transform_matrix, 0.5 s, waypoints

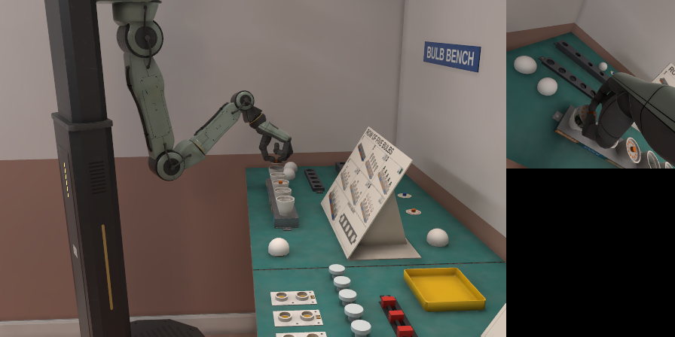R 544 -54 101, 0 0 -100, 87 -49 0, 1, tips 22 39 128, 25 66 130, 8 54 75, -13 52 67. Base. Camera -460 -1529 593, 50 82 -28, 85 -53 -2
matrix: 0.494 0.869 -0.001 0.544 0.869 -0.494 -0.004 -0.054 -0.004 0.001 -1.000 0.101; gripper: 0.001; thumb: 0.022 0.039 0.128; index: 0.025 0.066 0.130; middle: 0.008 0.054 0.075; ring: -0.013 0.052 0.067
base: 0.000 0.000 0.000

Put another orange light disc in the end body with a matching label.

matrix: 0.493 0.870 0.001 0.544 0.870 -0.493 -0.002 -0.055 -0.001 0.002 -1.000 0.084; gripper: 0.000; thumb: 0.023 0.045 0.126; index: 0.026 0.061 0.127; middle: 0.008 0.054 0.076
